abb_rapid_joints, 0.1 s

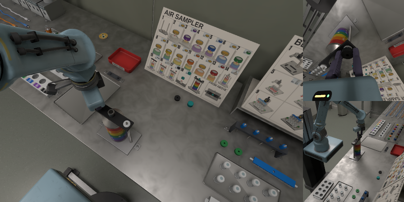R joints -6 15 23 118 -23 57 45, 426 167 212, 1 0 -100, 47 88 0, 27. Torso joints 552. Base. Camera 285 -124 664, 45 26 -86, 55 -83 4
MoveAbsJ [-5.6,14.6,22.6,117.6,-22.9,57.0,45.5], vmax, fine, tool0;
g_MoveTo 27.2;
Set_torso [552.2];
Set_base [0.0,0.0,0.0];

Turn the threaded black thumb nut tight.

MoveAbsJ [-9.6,14.5,17.1,117.2,-21.0,57.1,69.5], vmax, fine, tool0;
g_MoveTo 23.0;
Set_base [0.0,0.3,0.0];
